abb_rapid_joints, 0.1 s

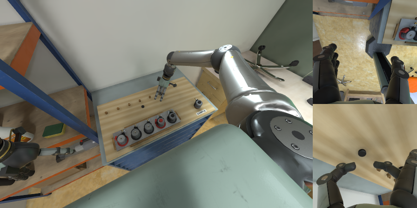R joints 86 42 -112 67 -54 16 -22, 640 -319 906, 10 23 -97, -78 62 7, 38, tips 0 -29 129, 23 102 130, 0 26 130, -23 102 129. L joints 137 68 -129 142 -81 15 -111, 347 313 1105, 0 0 -100, 0 -100 0, 126, tips 0 76 145, 23 -74 147, 0 -74 147, -23 -74 147. Torso joints 836. Base. Camera 121 -31 1552, 52 -25 -81, -43 -90 0
T_ROB_R: MoveAbsJ [86.1,41.9,-112.4,66.5,-54.2,15.9,-21.8], vmax, fine, tool0;
T_ROB_R: g_MoveTo 37.9;
T_ROB_R: Set_thumb [0.0,-29.2,129.0];
T_ROB_R: Set_index [23.0,101.8,130.0];
T_ROB_R: Set_middle [0.0,26.4,130.2];
T_ROB_R: Set_ring [-23.0,102.3,129.3];
T_ROB_L: MoveAbsJ [137.4,68.2,-128.9,141.8,-81.2,14.5,-111.0], vmax, fine, tool0;
T_ROB_L: g_MoveTo 126.1;
T_ROB_L: Set_thumb [0.0,75.7,144.9];
T_ROB_L: Set_index [23.0,-74.1,146.5];
T_ROB_L: Set_middle [0.0,-74.1,146.5];
T_ROB_L: Set_ring [-23.0,-74.1,146.5];
Set_torso [835.6];
Set_base [0.0,0.0,0.0];

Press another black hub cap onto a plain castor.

T_ROB_R: MoveAbsJ [86.1,42.0,-112.3,66.8,-54.2,15.7,-21.7], vmax, fine, tool0;
T_ROB_R: g_MoveTo 38.4;
T_ROB_R: Set_thumb [0.0,-30.0,128.9];
T_ROB_R: Set_index [23.0,103.2,129.1];
T_ROB_R: Set_middle [0.0,26.1,129.7];
T_ROB_R: Set_ring [-23.0,102.6,129.3];
T_ROB_L: MoveAbsJ [137.4,68.2,-129.0,141.8,-81.1,14.5,-111.0], vmax, fine, tool0;
